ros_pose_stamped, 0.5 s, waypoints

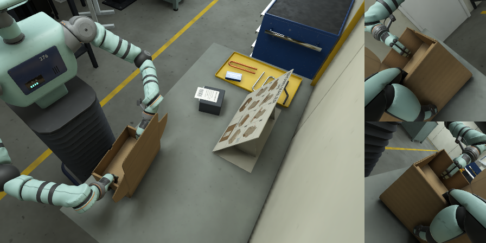R 496 -99 853, -2 5 -100, -25 97 5, 5, tips 13 31 103, 18 48 104, 4 49 104. L 436 144 852, 2 -6 -100, -25 97 -6, 5, tips 13 -30 103, 17 -47 104, 4 -48 103. Base. Camera 926 -173 1773, -36 45 -81, 77 64 1
right_pose: {position: {x: 0.4959, y: -0.0988, z: 0.8528}, orientation: {x: 0.124, y: -0.992, z: -0.026, w: 0.005}}
right_gripper: {position: 0.0046}
right_thumb: {thumb_x: 0.0131, thumb_y: 0.0311, thumb_z: 0.1035}
right_index: {index_x: 0.0182, index_y: 0.0478, index_z: 0.1043}
right_middle: {middle_x: 0.0038, middle_y: 0.0488, middle_z: 0.1035}
left_pose: {position: {x: 0.4363, y: 0.1438, z: 0.8524}, orientation: {x: -0.125, y: 0.992, z: -0.030, w: 0.007}}
left_gripper: {position: 0.0049}
left_thumb: {thumb_x: 0.0127, thumb_y: -0.0303, thumb_z: 0.1033}
left_index: {index_x: 0.0168, index_y: -0.0473, index_z: 0.1036}
left_middle: {middle_x: 0.0036, middle_y: -0.0483, middle_z: 0.1035}
base: {forward: 0.0000, left: 0.0000, turn_left: 0.000}

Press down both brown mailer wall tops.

right_pose: {position: {x: 0.4914, y: -0.1147, z: 0.8535}, orientation: {x: 0.139, y: -0.990, z: -0.030, w: 0.008}}
right_gripper: {position: 0.0006}
right_thumb: {thumb_x: 0.0151, thumb_y: 0.0481, thumb_z: 0.0963}
right_index: {index_x: 0.0173, index_y: 0.0390, index_z: 0.1009}
right_middle: {middle_x: 0.0039, middle_y: 0.0459, middle_z: 0.1022}
left_pose: {position: {x: 0.4247, y: 0.1237, z: 0.8530}, orientation: {x: -0.137, y: 0.990, z: -0.036, w: 0.006}}
left_gripper: {position: 0.0000}
left_thumb: {thumb_x: 0.0147, thumb_y: -0.0476, thumb_z: 0.0963}
left_index: {index_x: 0.0168, index_y: -0.0385, index_z: 0.0997}
left_middle: {middle_x: 0.0037, middle_y: -0.0457, middle_z: 0.1027}
